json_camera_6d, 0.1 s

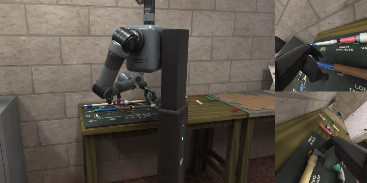R 99 77 1901, 0 97 23, 97 -5 22, 18, tips 16 31 123, 25 66 125, 6 67 125, -14 43 56. L -171 82 1689, 0 97 23, 86 12 -49, 57, tips 17 -10 123, 27 -83 125, 6 -83 125, -13 -40 67. Base. Camera 543, 0 -97 -23
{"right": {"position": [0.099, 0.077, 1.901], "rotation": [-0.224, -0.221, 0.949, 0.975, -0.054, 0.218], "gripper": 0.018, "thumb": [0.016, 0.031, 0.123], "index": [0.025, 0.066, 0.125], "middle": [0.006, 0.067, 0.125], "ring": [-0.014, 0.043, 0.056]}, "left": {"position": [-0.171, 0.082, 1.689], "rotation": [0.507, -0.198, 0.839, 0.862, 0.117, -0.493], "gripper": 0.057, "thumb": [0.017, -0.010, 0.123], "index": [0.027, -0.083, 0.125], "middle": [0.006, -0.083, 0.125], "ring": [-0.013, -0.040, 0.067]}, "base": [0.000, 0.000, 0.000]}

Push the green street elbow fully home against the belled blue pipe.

{"right": {"position": [0.099, 0.075, 1.902], "rotation": [-0.224, -0.221, 0.949, 0.974, -0.053, 0.218], "gripper": 0.003, "thumb": [0.021, 0.061, 0.110], "index": [0.024, 0.050, 0.120], "middle": [0.006, 0.051, 0.119], "ring": [-0.014, 0.043, 0.057]}, "left": {"position": [-0.195, 0.084, 1.679], "rotation": [0.366, -0.214, 0.906, 0.931, 0.085, -0.356], "gripper": 0.056, "thumb": [0.017, -0.010, 0.123], "index": [0.027, -0.083, 0.124], "middle": [0.006, -0.083, 0.124], "ring": [-0.013, -0.040, 0.067]}, "base": [0.000, 0.000, 0.001]}
